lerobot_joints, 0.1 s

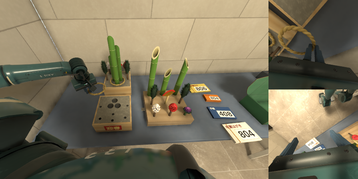R joints 164 88 -134 130 -68 111 -135, 280 -356 329, 0 0 -100, 0 100 0, 110. L joints 83 84 -96 114 -114 78 -88, 400 453 132, 17 25 -95, -84 54 -1, 11. Torso joints 406. Base. Head 22 44. Camera 105 31 559, 67 27 -69, 38 -93 0
{"right_j1.pos": 163.7, "right_j2.pos": 87.8, "right_j3.pos": -133.9, "right_j4.pos": 129.6, "right_j5.pos": -68.3, "right_j6.pos": 111.0, "right_j7.pos": -135.1, "right_grip.pos": 100, "left_j1.pos": 83.1, "left_j2.pos": 83.6, "left_j3.pos": -96.2, "left_j4.pos": 113.9, "left_j5.pos": -113.8, "left_j6.pos": 78.1, "left_j7.pos": -88.1, "left_grip.pos": 10, "t1.pos": 406.5, "forward.pos": 0.0, "left.pos": 0.0, "turn_left.pos": 0.0, "pan.pos": 22.1, "tilt.pos": 43.8}

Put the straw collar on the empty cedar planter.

{"right_j1.pos": 163.5, "right_j2.pos": 88.1, "right_j3.pos": -134.1, "right_j4.pos": 129.9, "right_j5.pos": -68.8, "right_j6.pos": 110.9, "right_j7.pos": -135.2, "right_grip.pos": 100, "left_j1.pos": 84.6, "left_j2.pos": 80.3, "left_j3.pos": -99.6, "left_j4.pos": 120.8, "left_j5.pos": -115.7, "left_j6.pos": 80.6, "left_j7.pos": -78.0, "left_grip.pos": 8, "t1.pos": 409.3, "forward.pos": 0.0, "left.pos": 0.0, "turn_left.pos": 0.0, "pan.pos": 22.1, "tilt.pos": 43.8}
